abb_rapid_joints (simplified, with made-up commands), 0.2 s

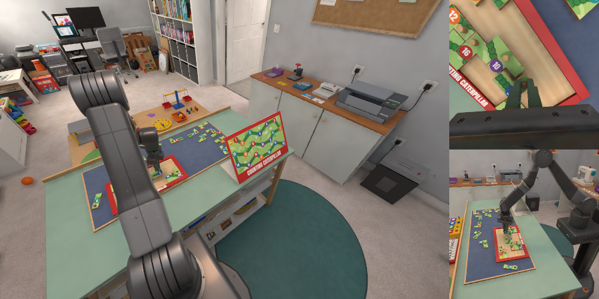R joints 10 57 79 8 42 -72, 600 -135 823, 6 9 -99, 83 -56 0, 10. Torso joints 492. Base. Head -38 44. Camera -102 -51 1538, 57 -44 -69, -61 -79 0
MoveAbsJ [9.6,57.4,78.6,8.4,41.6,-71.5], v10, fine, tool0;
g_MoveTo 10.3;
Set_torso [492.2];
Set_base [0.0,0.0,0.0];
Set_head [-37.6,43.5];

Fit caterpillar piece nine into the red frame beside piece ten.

MoveAbsJ [9.6,58.4,78.4,8.8,40.7,-72.3], v60, fine, tool0;
g_MoveTo 0.0;
Set_base [-0.1,-0.1,0.0];
Set_head [-37.5,43.5];
